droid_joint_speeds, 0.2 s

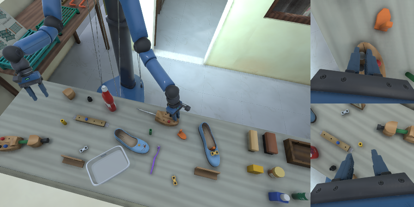R joints -15 29 78 17 -83 145, 654 6 233, 31 39 -87, 78 -62 0, 45. L joints 58 23 60 -5 -65 -165, 361 690 56, 10 30 -95, 95 -32 0, 17. Torso joints 842. Base. Camera 836 719 980, -48 -18 -86, -42 91 5

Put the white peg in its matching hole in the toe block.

[-0.01, 0.01, -0.02, -0.01, 0.01, 0.00, 0.52, 0.02, 0.11, -0.34, 0.03, 0.16, -0.01, 1.00, 0.000, 0.000, 0.000, 0.00]
